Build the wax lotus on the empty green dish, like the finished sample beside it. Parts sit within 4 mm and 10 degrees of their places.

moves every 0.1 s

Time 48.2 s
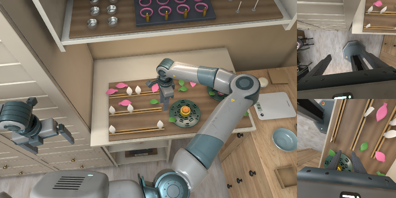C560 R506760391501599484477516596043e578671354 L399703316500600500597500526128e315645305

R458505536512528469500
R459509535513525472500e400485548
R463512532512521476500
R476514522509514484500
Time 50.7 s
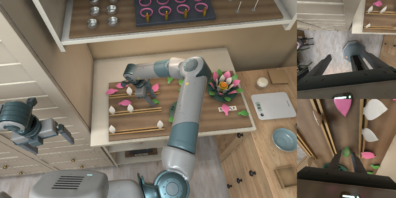C560 R495775405537593494516500599043e537671376 L399703316500600500597500526128e315644305

R503506498
R502502499
hold
hold
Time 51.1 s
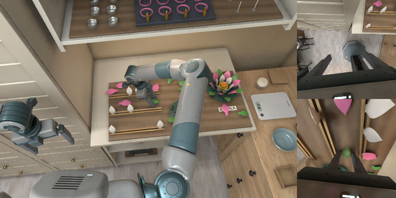C560 R495776405537593494516500599043e538673376 L399703316500600500597500526128e315644305

hold
R500499498500500500497
hold
hold
R500499499500500500497
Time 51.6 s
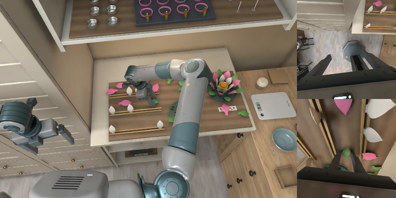C560 R495776405537593494516500599040e538673376 L399703316500600500597500526128e315644305

hold
R500499499500500500497
hold
R500499499500500500497
hold
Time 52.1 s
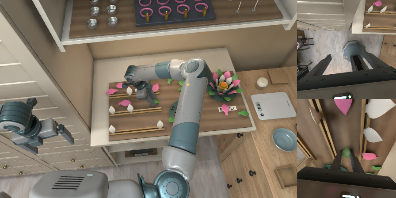C560 R495776405537593494516500599033e538673376 L399703316500600500597500526128e315644305

hold
R500496499
R500492499
R506484497503502505500
R515474493506505515500
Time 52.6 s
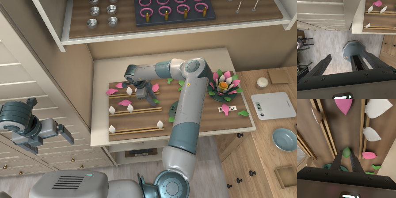C560 R495774405536593494517500599033e540672376 L399703316500600500597500526128e315644305

R525470490509508525500e586485463
R530473486510509531500e603493448
R532478485510510533500e604506437
R531481485509510534500
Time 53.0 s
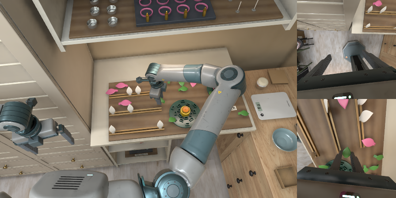C560 R505765401505600504527495596033e571669359 L399703316500600500597500526128e315644305

R531484486508510533500
R530491486506509531500
R528499487505508527500
R519505491503505518500
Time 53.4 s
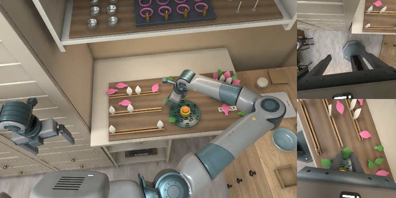C560 R515762396470594515539498592033e598680332 L399703316500600500597500526128e315644305

R510508495
hold
R499503499
hold
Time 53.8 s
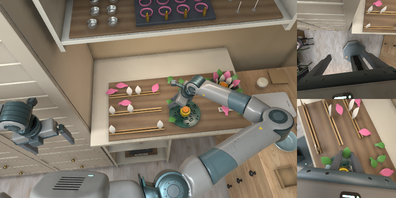C560 R517764395463591517541500591033e602683326 L399703316500600500597500526128e315645305

hold
hold
hold
hold
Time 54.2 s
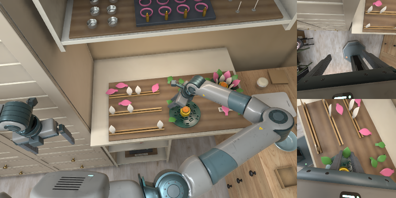C560 R518764395463591517541500591033e602683326 L399703316500600500597500526128e315644305

R498499499
hold
hold
hold
R499500499500501501500
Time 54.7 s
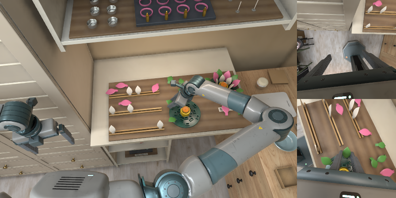C560 R517764395463591517541500591033e602683326 L399703316500600500597500526128e315644305

R499503499
R499507498500501501500
R500510498
R500510499
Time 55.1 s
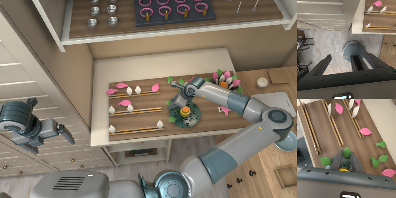C560 R517767395462591517542500591033e602684326 L399703316500600500597500526128e315644305

R500508499
R499504499
hold
hold
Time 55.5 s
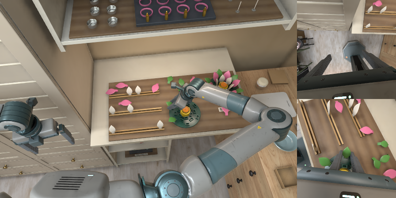C560 R517769395462591517542500591033e602684326 L399703316500600500597500526128e315644305

hold
R499499499500500500510
hold
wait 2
R501496498
